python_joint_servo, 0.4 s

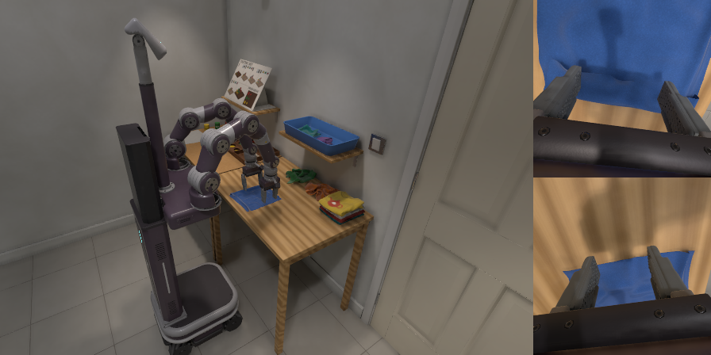R joints -10 25 37 92 4 26 -85, 432 -118 74, 0 4 -100, -100 -1 0, 59. L joints -14 33 31 91 20 24 86, 437 62 53, 0 -14 -99, -100 0 0, 94. Torso joints 672. Base. Camera -294 -1190 951, 48 72 -50, 84 -54 2
right.servo_j([-0.170, 0.428, 0.651, 1.597, 0.076, 0.455, -1.480])
right.gripper.move(0.059)
left.servo_j([-0.249, 0.573, 0.547, 1.594, 0.344, 0.417, 1.506])
left.gripper.move(0.094)
torso.move(0.672)
base.move(0.000, 0.000, 0.000)

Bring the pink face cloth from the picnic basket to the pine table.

right.servo_j([-0.215, 0.501, 0.664, 1.547, 0.096, 0.413, -1.445])
left.servo_j([-0.239, 0.642, 0.573, 1.555, 0.351, 0.360, 1.482])
